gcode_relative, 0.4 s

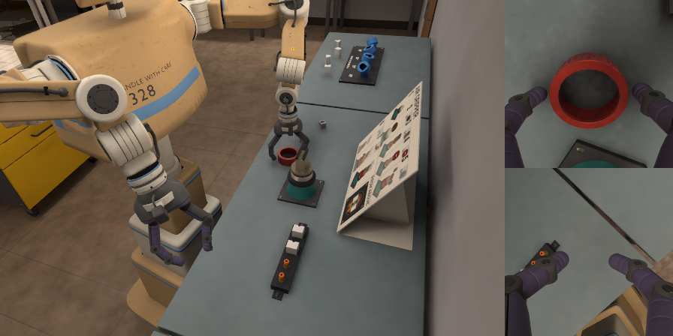R 452 -330 255, 41 -5 -91, -59 -77 -23, 39, tips 0 -28 146, 0 28 147. L 341 264 23, 0 1 -100, 76 65 0, 85, tips 0 51 146, 0 -50 147. Base. Camera 788 -593 780, -44 63 -64, 85 52 -7

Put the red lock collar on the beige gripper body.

T1 G91 G1 X0.0 Y0.0 Z0.0 A0.0 B0.0 C0.0 S39.3
T2 G91 G1 X-0.1 Y0.2 Z-0.3 A0.0 B0.0 C0.0 S68.9
T2 M100 (thumb) 0.0 -7.1 0.0
T2 M100 (index) 0.0 9.6 0.0
